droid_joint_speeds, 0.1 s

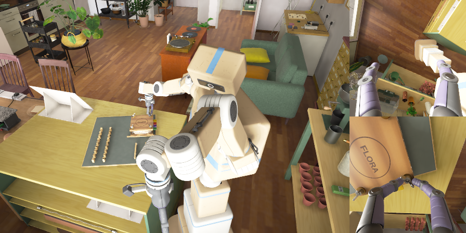R joints 43 38 64 24 59 -62 -4, 247 -689 98, 0 0 -100, -49 -87 0, 17, tips 0 -17 146, 0 17 146. L joints 157 2 127 76 85 72 -57, 339 423 615, 0 0 -100, 0 -100 0, 126, tips 0 75 146, 0 -74 147. Torso joints 747. Base. Camera 371 775 1241, -16 -76 -63, -97 22 -1

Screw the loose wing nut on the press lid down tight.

[-0.30, -0.14, -0.47, 0.51, 0.00, -0.67, -1.99, 0.87, 0.000, 0.000, 0.000, 0.000, 0.000, 0.000, 0.00, 0.00, 0.00, 0.00, 0.00, 0.00, 0.00, 0.00, 0.000, 0.000, 0.000, 0.000, 0.000, 0.000, 0.000, 0.000, 0.000, 0.00]
